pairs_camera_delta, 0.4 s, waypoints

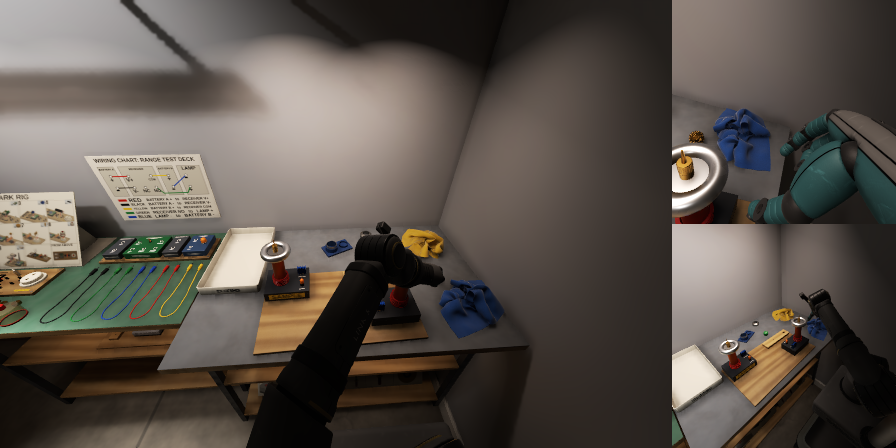R 189 127 513, 7 43 90, 99 9 -12, 33, tips 13 8 104, 13 71 105, 5 36 62. Base. Head -3 34. Camera 1512, 0 -83 -56

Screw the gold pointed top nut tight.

position x=-1 y=+2 z=-9 rotation rx=-0.4 ry=-1.4 rz=-1.1 grip=-1 thumb thumb_x=+0 thumb_y=+0 thumb_z=+0 index index_x=+0 index_y=-1 index_z=+0 middle middle_x=+0 middle_y=+0 middle_z=+0 | head pan=-0.1 tilt=+0.0
